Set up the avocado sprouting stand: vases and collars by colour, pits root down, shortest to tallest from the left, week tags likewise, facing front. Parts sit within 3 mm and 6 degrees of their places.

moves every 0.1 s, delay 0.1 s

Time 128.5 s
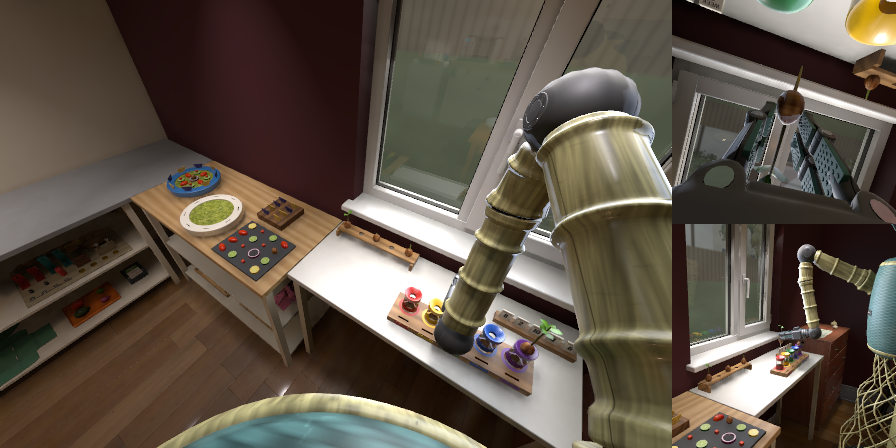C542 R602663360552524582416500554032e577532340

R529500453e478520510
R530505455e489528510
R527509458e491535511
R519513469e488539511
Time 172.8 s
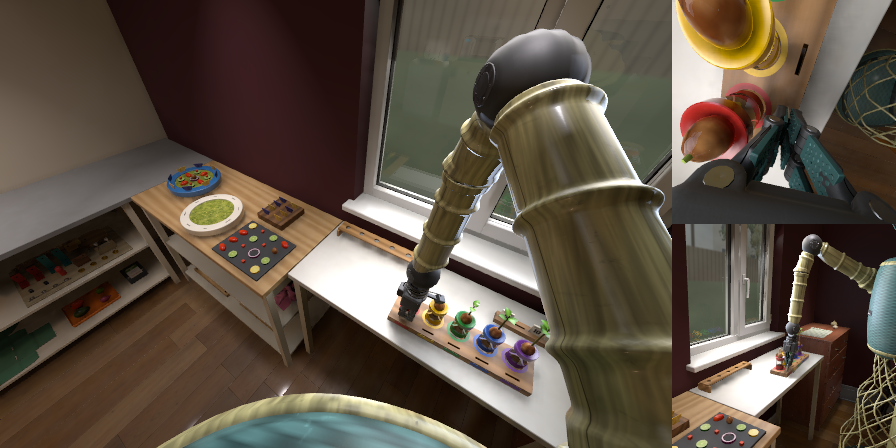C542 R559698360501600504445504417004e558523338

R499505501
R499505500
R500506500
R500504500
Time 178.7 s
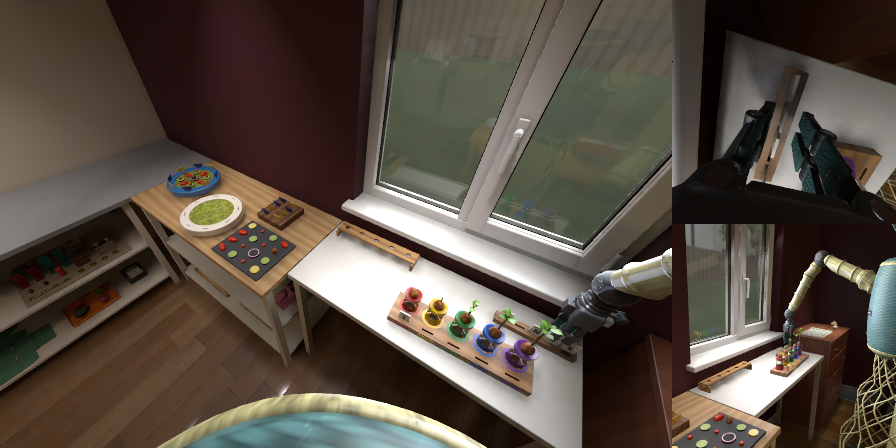C542 R674694342500600500440500420034e652529292

R499514500
R500513500
R499510500
R499505500
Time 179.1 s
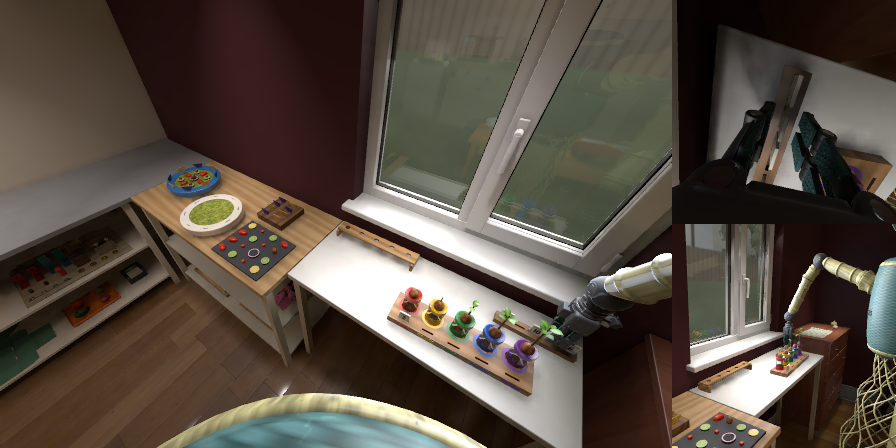C542 R674701341500600500440500420034e652534295

hold
hold
R499499500500500500466
hold
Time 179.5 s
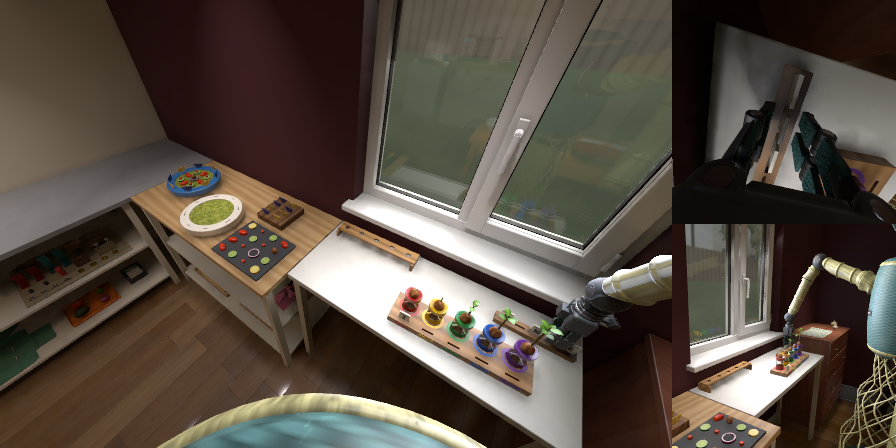C542 R674701342500600500440500420034e652535295

hold
R500500500
hold
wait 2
R499492500
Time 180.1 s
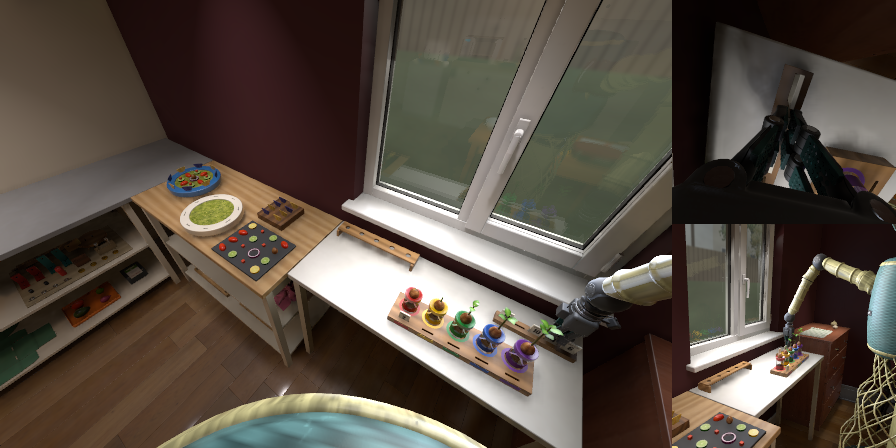C542 R674701342500600500440500420004e652535295

R499484500
R498474501
R496466500e496474488
R490458501e492466486
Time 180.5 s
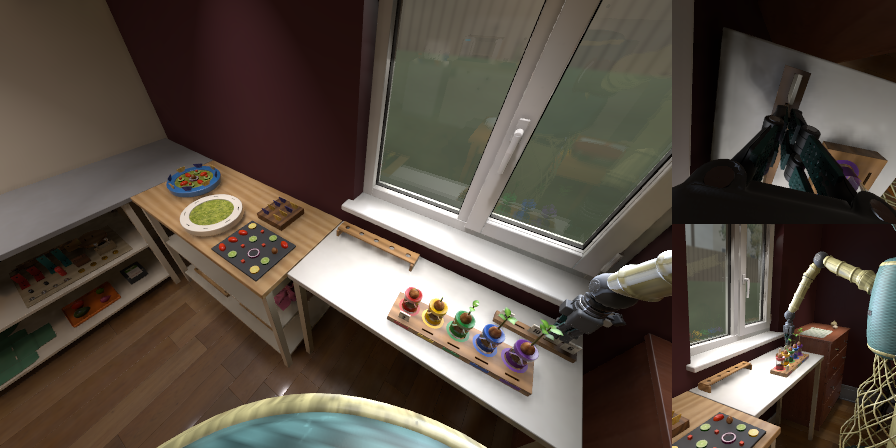C542 R674695342500600500440500420004e651530293

R483453502500500500500e486460488
R473455504501500500500e478459494
R463461505501500500500e474463499
R455469507501500500500e471467504
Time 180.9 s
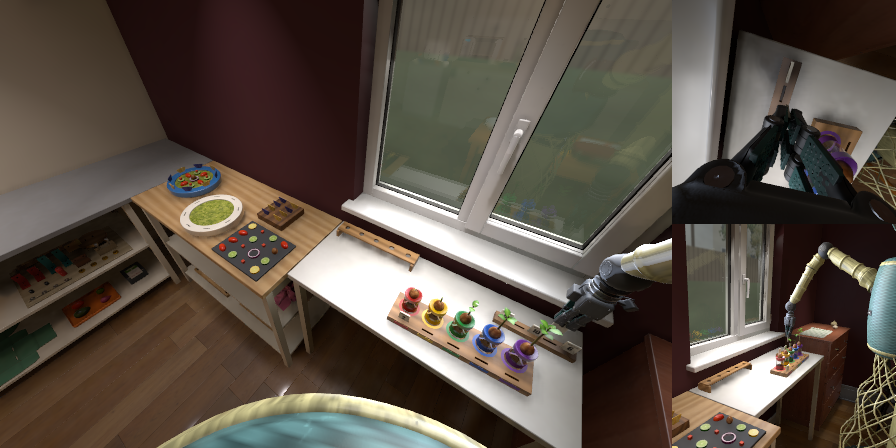C542 R667676343500600502440502420004e645513288

R452475508502499500500e470471507
R450479509502499500500e469475509
R450481511503499500500
R450481512504499500500
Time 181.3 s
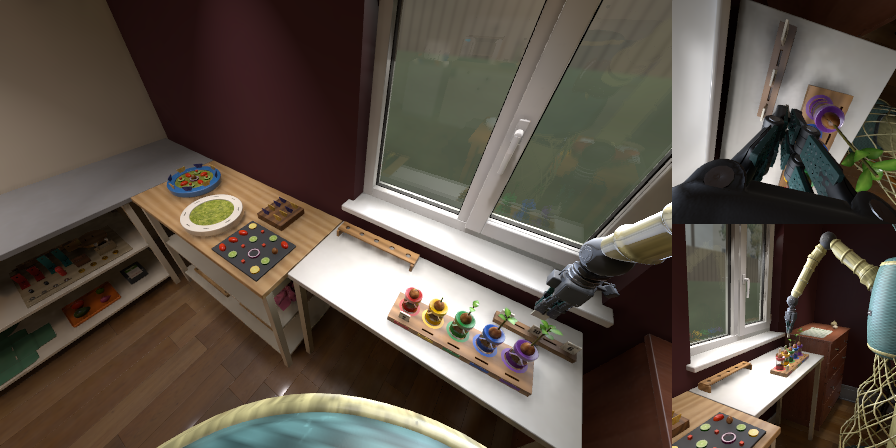C542 R647665346501600504441504419004e631500291

R450480512504499500500
R450480511504499500500
R450480511505499500500
R449483510505499501500e466482503
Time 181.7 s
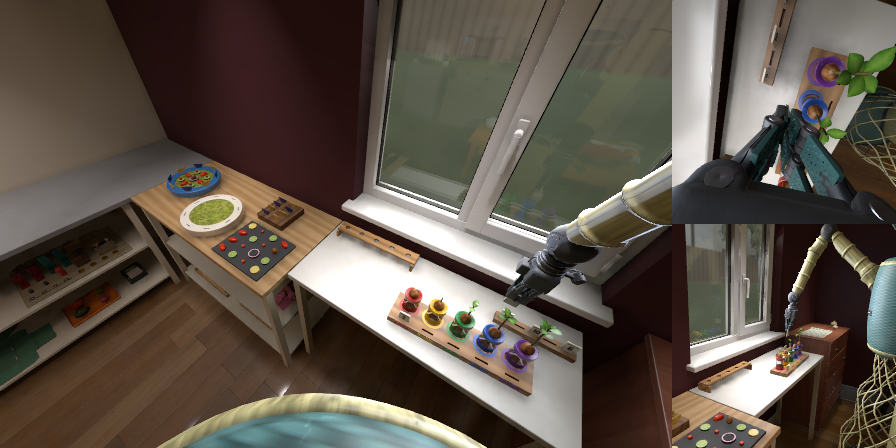C542 R625656351502599511442510419004e614490296

R448485509505499501500e464484503
R447491504505499500500e460487507
R447498500505499500500e455491512
R449510495504499500500
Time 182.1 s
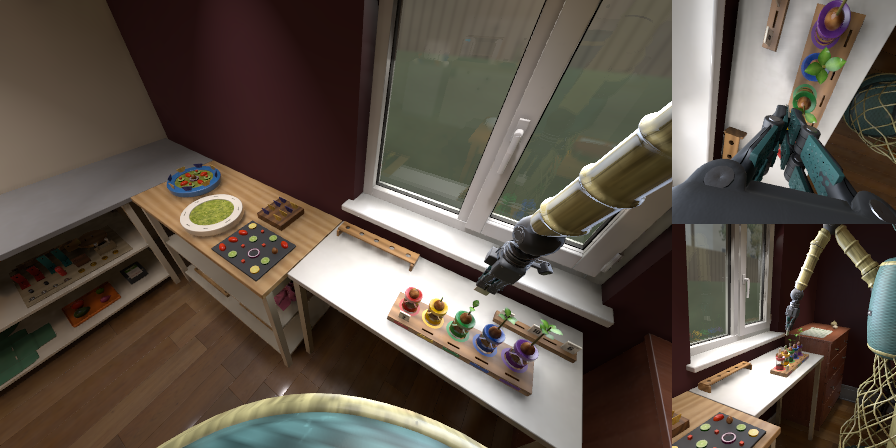C542 R600650354502598519444517419004e590481301

R454522490503499500500
R463534487
R472543487501500501500e469531539
R480549490e474540541
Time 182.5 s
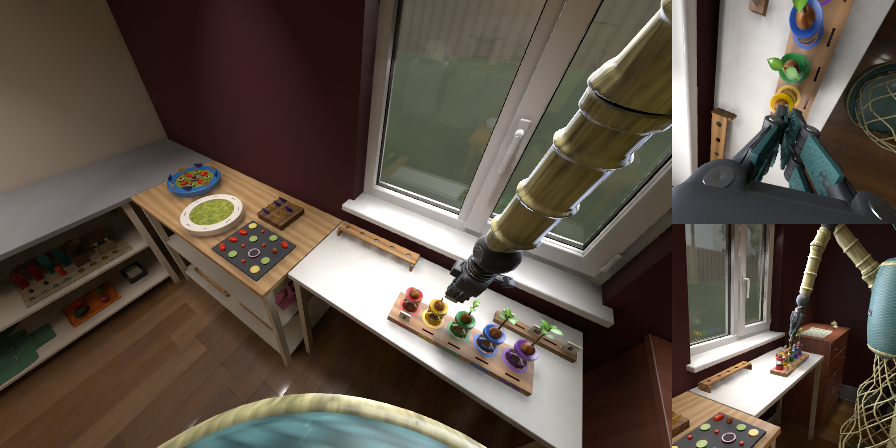C542 R583659351502597522444520419004e577486310

R486551492501500500500e479546540
R491551494e486548537
R495549496e489548534
R497541497e493541526
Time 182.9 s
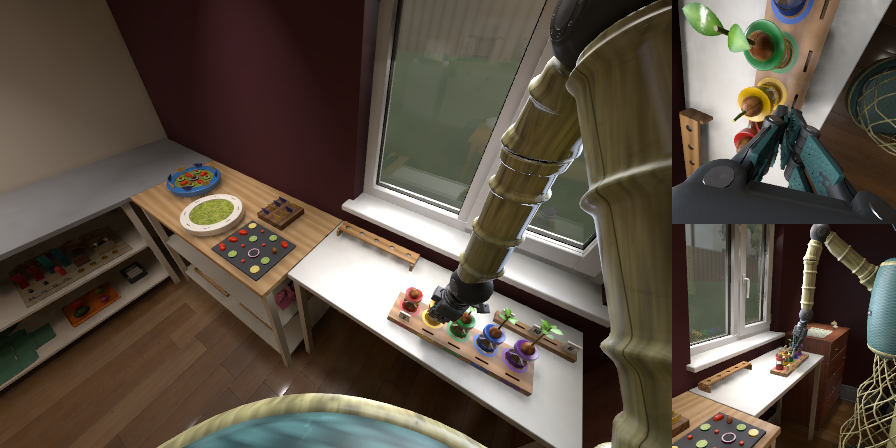C542 R576681347502597523444521420004e567505328

R499530498e496531517
R500515499e497517509
R500504499
hold
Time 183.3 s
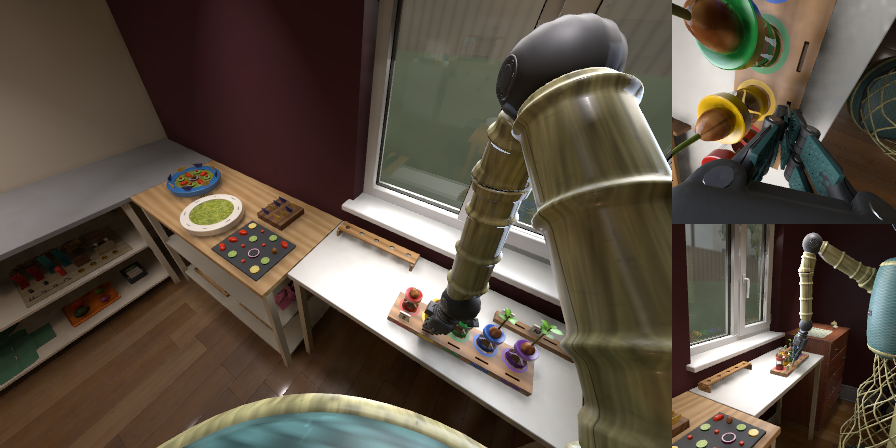C542 R576694346502597524444521420004e565519336

hold
hold
R499502500
R499504500
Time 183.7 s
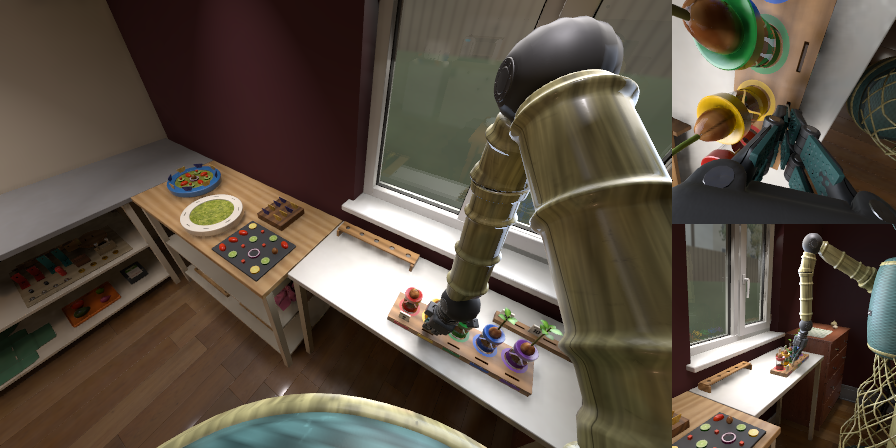C542 R576695346502597524444521420004e565519336

R500504500
R500502499
R499501499
R499502498
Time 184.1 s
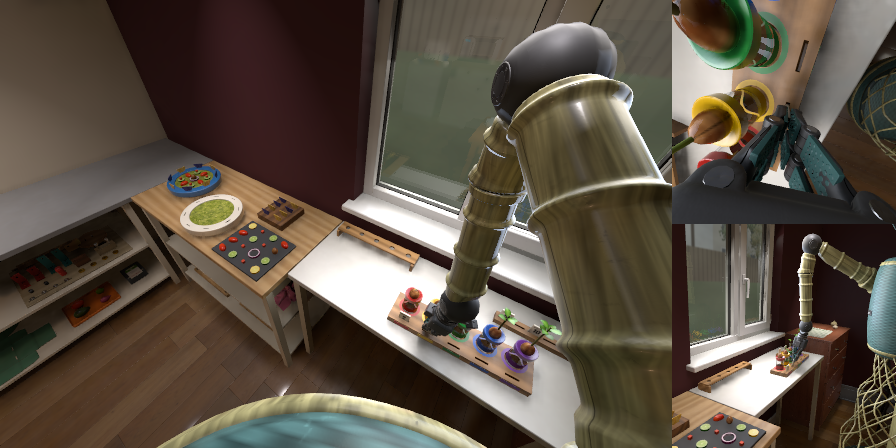C542 R576696346502597524444521420004e565520337

R500501499498499502500
R501501501495499504500
R503501502492499505500
R505501502492499504500
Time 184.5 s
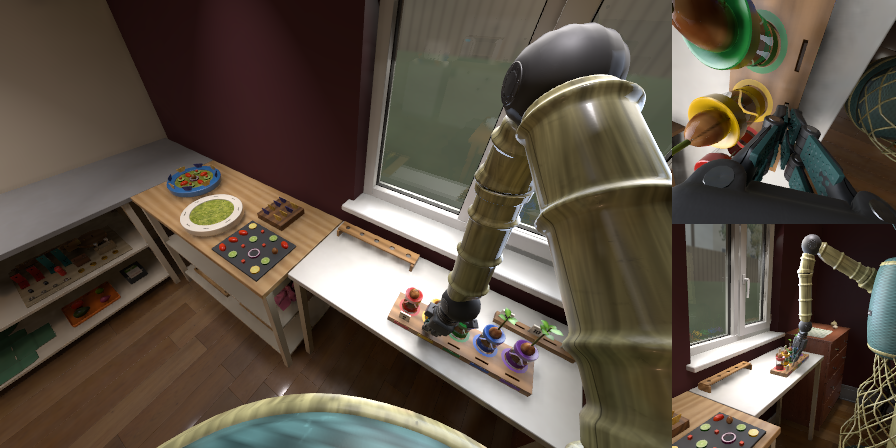C542 R576696346500598521445517419004e570520336

R504501502493499503500
R502502502494500500500
R499502503495500497500
R497503503495500495500
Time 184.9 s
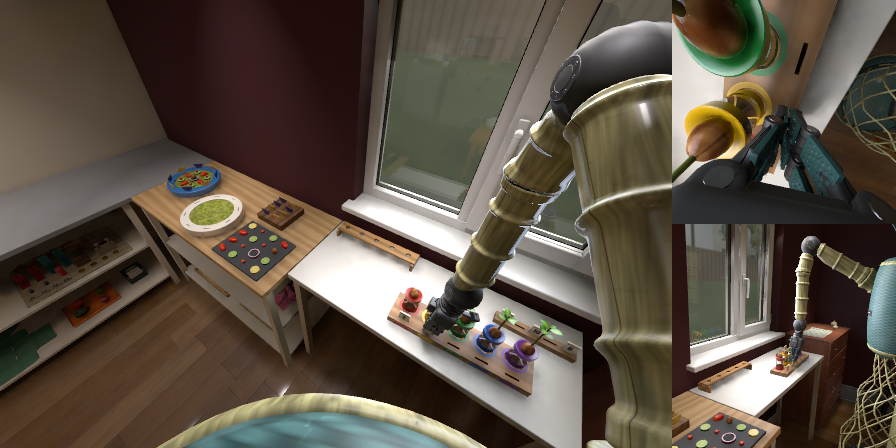C542 R577697348496600509445505417004e579520335

R497504503497500495500
R498504502498500496500
R498504501
R499505501499500499500
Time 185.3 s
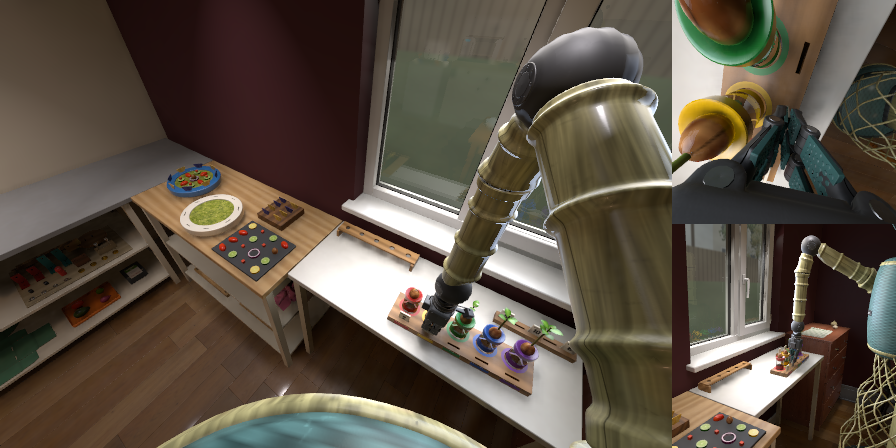C542 R576699349502600504445505416004e571522337

R500506501
R500506500
R500505500
hold
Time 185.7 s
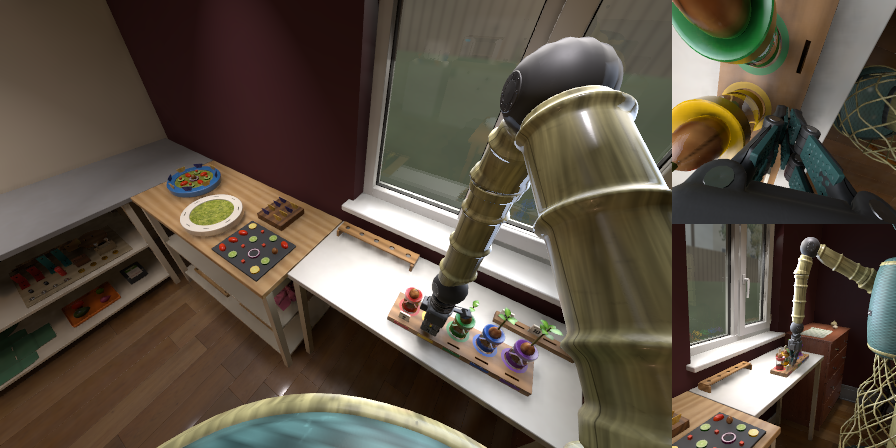C542 R576701349503600503445504416004e569524338

hold
R500500500
hold
R500500500500500500500
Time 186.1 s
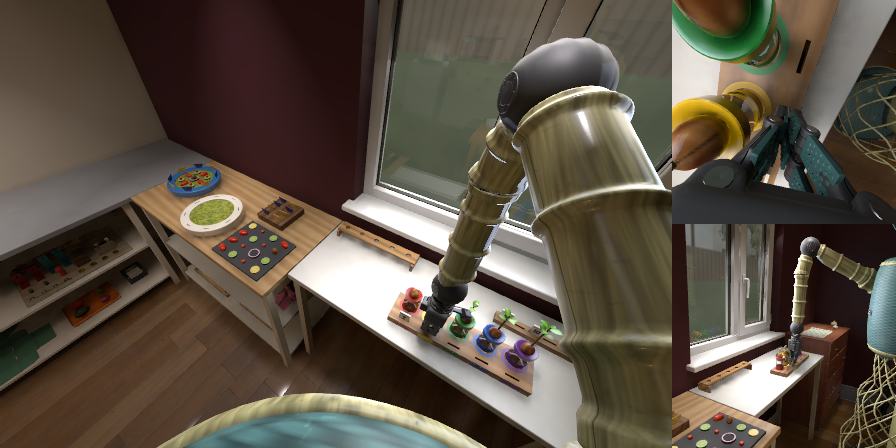C542 R576701349503600503445504416004e569524338

hold
R500500500500500500510
R500500500500500500507
hold
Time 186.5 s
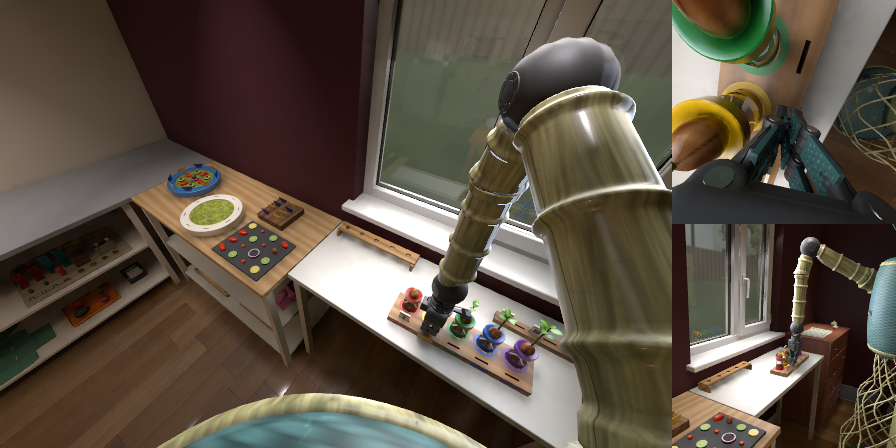C542 R576701349503600503445504416010e570524338

hold
R499499500
R499493500
R500487499500499500500
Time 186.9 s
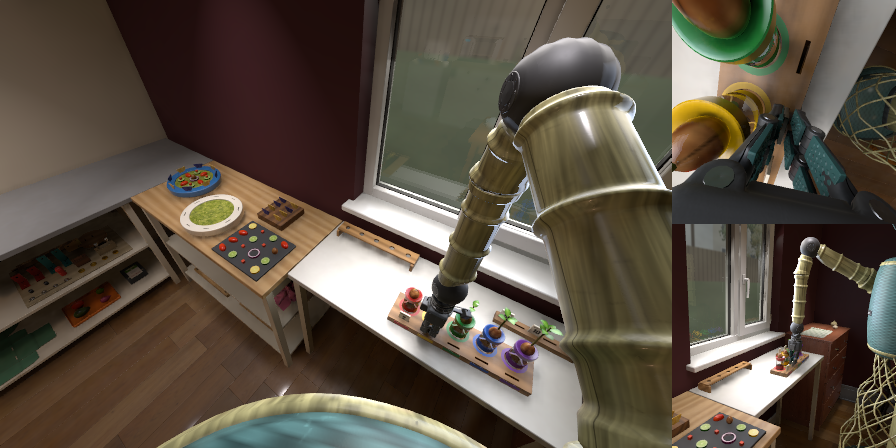C542 R576701349503600503445504416013e569524338

R505483492500494499500
R510483484499489499500
R519484474499486499500
R527485466499484498500
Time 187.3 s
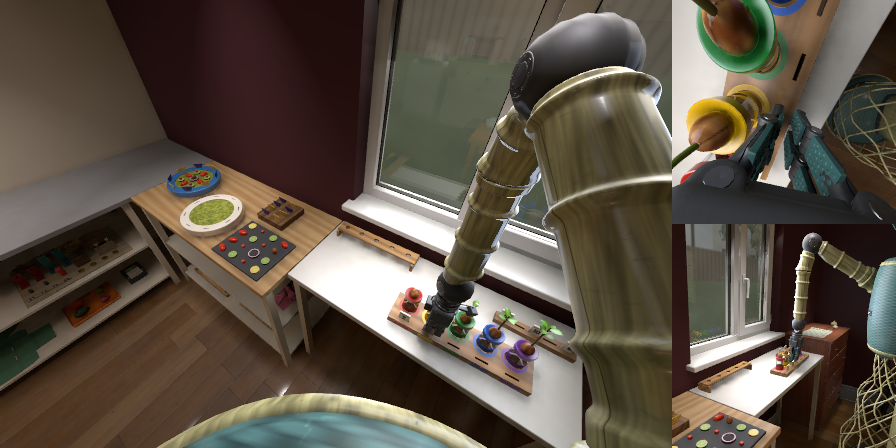C542 R578694346503600503453504412013e570517335

R532487462498484498500
R533490461498484498500
R535493461499484498500e509497497
R536495462499485498540
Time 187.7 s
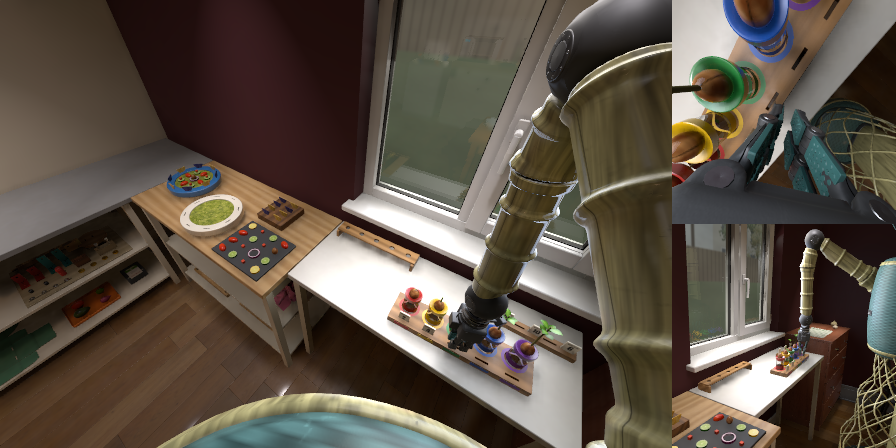C542 R591689330505600503476504403013e576512331

R537497463499485497540
R539498465499485497540
R541499468499484497527
R543500471499484497500e511514505
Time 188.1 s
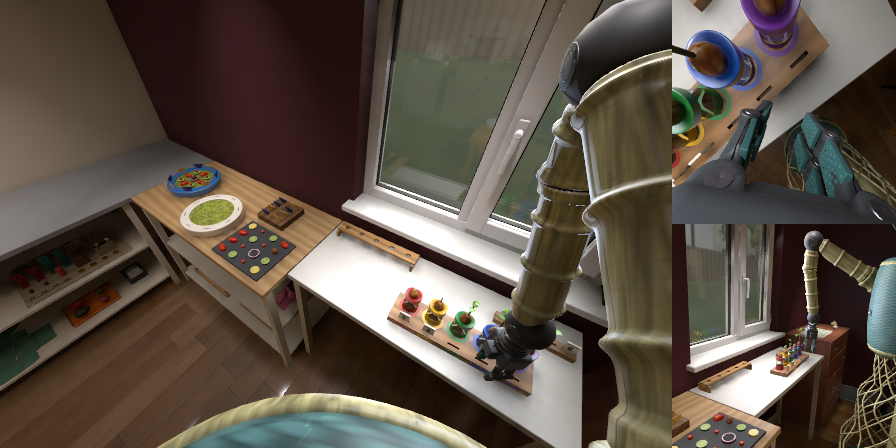C542 R610687312508600504502503400056e583515331

R546502475499484497500e512517506
R548502482499483497500e516517504
R549503490500483497500e520516502
R550503498500483497500e520514501
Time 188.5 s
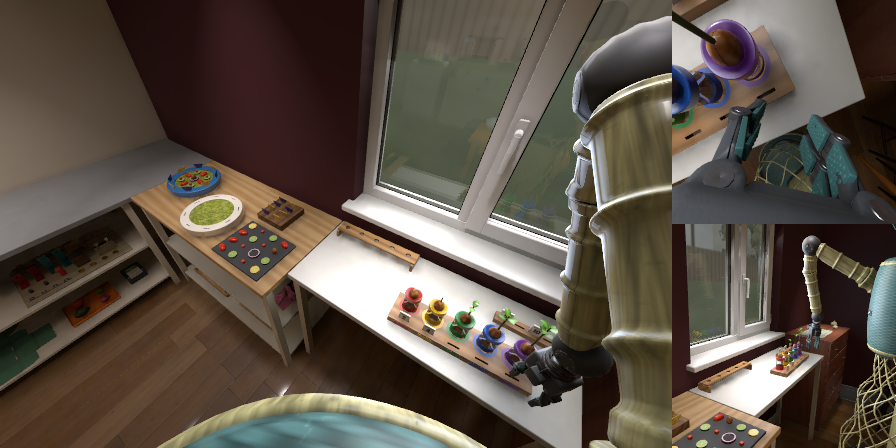C542 R627688303510599505524502403056e589519332

R550502508500483496500e520511498
R549502516501483496500e521508496
R547501523501484497500e521506494
R544501527501484498500e520505494
